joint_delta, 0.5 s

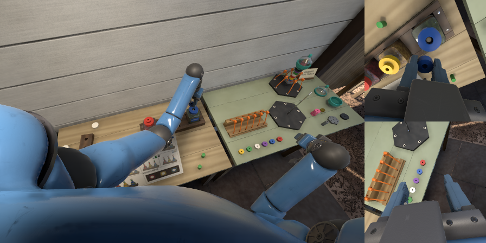R joints 30 -1 138 0 -94 1, 446 -428 317, 58 -34 -74, -52 -86 -1, 68. L joints -14 34 78 0 -111 1, 607 85 218, 1 0 -100, -23 -97 0, 29. Torso joints 828. Base. Camera 95 16 887, 49 12 -86, 24 -97 0

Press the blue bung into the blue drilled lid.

R499498504499499501501 L499520416501563461489 B500500500
